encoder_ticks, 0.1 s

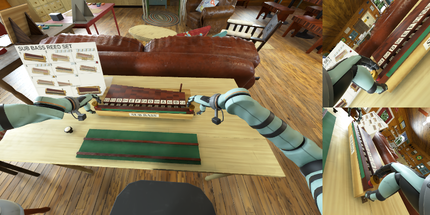R joints 39 51 -30 119 74 -71 31, 493 -131 892, 13 13 -98, 70 69 19, 44, tips 13 11 104, 20 68 106, 6 68 105. L joints 44 98 -57 125 42 -40 83, 482 353 892, 20 -2 -98, -97 10 -20, 45, tips 13 -11 104, 20 -67 105, 5 -72 106. Torso joints 217. Base. Camera 156 6 1332, 61 4 -79, 6 -100 -1
2491,2632,1707,3400,2888,1242,2398,44,13,11,104,20,68,106,6,68,105,2550,3161,1396,3466,2525,1595,2995,45,13,-11,104,20,-67,105,5,-72,106,217,0,0,2048

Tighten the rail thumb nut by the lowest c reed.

2478,2651,1722,3390,2905,1266,2364,44,13,11,104,20,67,106,6,67,105,2526,3185,1405,3506,2492,1589,3037,43,13,-11,104,20,-67,105,5,-67,106,217,0,0,2048
